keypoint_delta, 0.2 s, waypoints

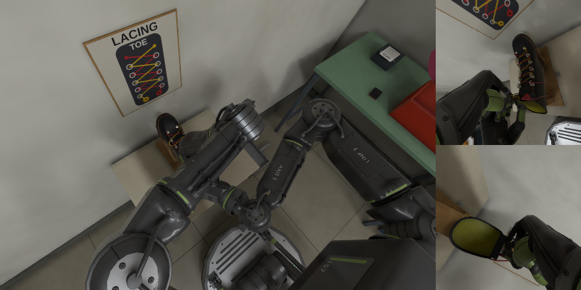R 2 584 207, -20 34 92, -97 7 -24, 0, tips 18 38 107, 19 52 109, 7 43 71, -10 41 63, -21 39 57. L 3 558 205, 1 95 -33, 90 -16 -41, 0, tips 12 -40 125, 16 -54 126, 6 -45 63, -10 -43 56, -22 -42 51. Base. Camera 800, 10 90 42, 99 -11 0

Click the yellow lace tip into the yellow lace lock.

R500501501500499499500499499t500495500i499505500m500500500r500500499l501500499 L500504500504499497496501501t503486495i502513496m500500500r500500500l500500500 B500500500
